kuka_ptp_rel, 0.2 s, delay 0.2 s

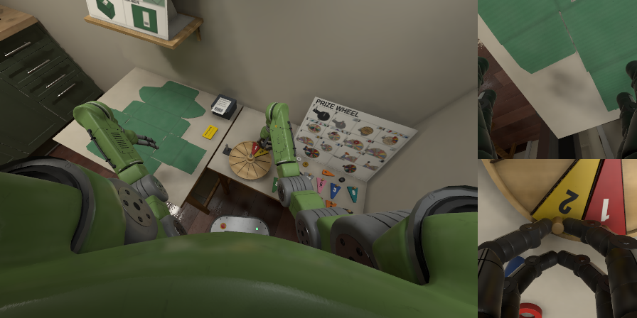R joints -10 12 22 69 134 129 77, 538 -110 51, -1 1 -100, 38 92 1, 7, tips 19 -11 146, 18 12 146, -18 5 144, -18 -6 144. L joints 42 -12 69 52 125 141 -147, 399 485 146, 0 0 -100, 64 -77 0, 126, tips 18 74 147, 18 -74 147, -18 -74 147, -18 74 147. Torso joints 729. Base. Camera 94 6 794, 43 3 -90, 8 -100 0

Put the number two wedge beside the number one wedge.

R: PTP_REL {A1 -0.12, A2 0.03, A3 -0.22, A4 -0.01, A5 0.22, A6 -0.35, A7 0.34}
R: GRIP(9.0)
R: SET_thumb({thumb_x 0.0, thumb_y -4.1, thumb_z 1.1})
R: SET_index({index_x 0.0, index_y 5.1, index_z 1.0})
R: SET_middle({middle_x 0.0, middle_y 3.1, middle_z 1.1})
R: SET_ring({ring_x 0.0, ring_y -3.1, ring_z 1.1})
